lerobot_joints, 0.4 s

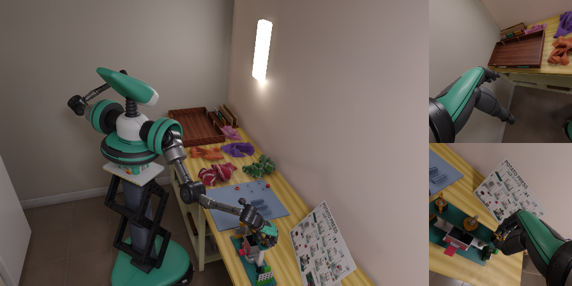R joints -30 43 115 62 46 -91 -55, -89 -802 1046, 0 1 -100, 75 -66 -1, 10, tips 16 32 124, 21 57 125, 4 57 126, -13 52 121, -28 53 109. L joints 31 81 -1 129 78 -89 38, 394 313 1250, 0 0 -100, -100 0 0, 96, tips 15 12 123, 21 -106 124, 4 -106 125, -13 -107 122, -28 -104 102. Torso joints 387. Base. Camera -960 -1011 2044, 75 41 -52, 50 -86 4
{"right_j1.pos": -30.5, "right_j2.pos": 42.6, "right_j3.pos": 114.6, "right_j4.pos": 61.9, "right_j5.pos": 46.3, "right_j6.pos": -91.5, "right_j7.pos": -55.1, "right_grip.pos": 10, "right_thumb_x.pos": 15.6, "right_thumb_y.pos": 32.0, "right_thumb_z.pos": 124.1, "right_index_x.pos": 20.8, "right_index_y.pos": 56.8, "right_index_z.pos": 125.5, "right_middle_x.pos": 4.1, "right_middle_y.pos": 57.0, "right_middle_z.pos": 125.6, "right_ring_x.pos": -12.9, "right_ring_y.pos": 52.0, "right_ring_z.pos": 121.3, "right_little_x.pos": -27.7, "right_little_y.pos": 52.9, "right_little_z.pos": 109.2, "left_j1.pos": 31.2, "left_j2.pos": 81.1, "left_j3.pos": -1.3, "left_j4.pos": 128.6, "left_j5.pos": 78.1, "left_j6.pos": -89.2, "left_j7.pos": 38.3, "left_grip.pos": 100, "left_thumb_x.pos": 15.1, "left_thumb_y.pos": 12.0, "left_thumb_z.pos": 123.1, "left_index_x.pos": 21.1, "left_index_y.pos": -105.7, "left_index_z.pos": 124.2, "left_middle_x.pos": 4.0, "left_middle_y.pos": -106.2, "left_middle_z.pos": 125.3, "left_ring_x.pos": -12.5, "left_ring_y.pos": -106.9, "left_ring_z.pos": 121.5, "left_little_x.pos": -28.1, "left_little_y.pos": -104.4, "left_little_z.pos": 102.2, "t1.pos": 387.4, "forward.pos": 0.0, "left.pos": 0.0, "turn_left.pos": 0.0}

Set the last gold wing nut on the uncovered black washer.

{"right_j1.pos": -30.5, "right_j2.pos": 42.6, "right_j3.pos": 114.6, "right_j4.pos": 61.9, "right_j5.pos": 46.3, "right_j6.pos": -91.5, "right_j7.pos": -55.1, "right_grip.pos": 16, "right_thumb_x.pos": 15.5, "right_thumb_y.pos": 29.1, "right_thumb_z.pos": 124.2, "right_index_x.pos": 21.1, "right_index_y.pos": 59.9, "right_index_z.pos": 125.5, "right_middle_x.pos": 4.1, "right_middle_y.pos": 60.5, "right_middle_z.pos": 125.6, "right_ring_x.pos": -13.0, "right_ring_y.pos": 55.1, "right_ring_z.pos": 121.4, "right_little_x.pos": -27.7, "right_little_y.pos": 56.5, "right_little_z.pos": 109.2, "left_j1.pos": 31.3, "left_j2.pos": 81.1, "left_j3.pos": -1.4, "left_j4.pos": 128.6, "left_j5.pos": 78.1, "left_j6.pos": -89.2, "left_j7.pos": 38.3, "left_grip.pos": 100, "left_thumb_x.pos": 15.0, "left_thumb_y.pos": 12.0, "left_thumb_z.pos": 123.1, "left_index_x.pos": 21.1, "left_index_y.pos": -105.7, "left_index_z.pos": 124.2, "left_middle_x.pos": 4.0, "left_middle_y.pos": -106.2, "left_middle_z.pos": 125.3, "left_ring_x.pos": -12.6, "left_ring_y.pos": -106.9, "left_ring_z.pos": 121.5, "left_little_x.pos": -28.1, "left_little_y.pos": -104.4, "left_little_z.pos": 102.2, "t1.pos": 387.4, "forward.pos": 0.0, "left.pos": -0.1, "turn_left.pos": 0.0}
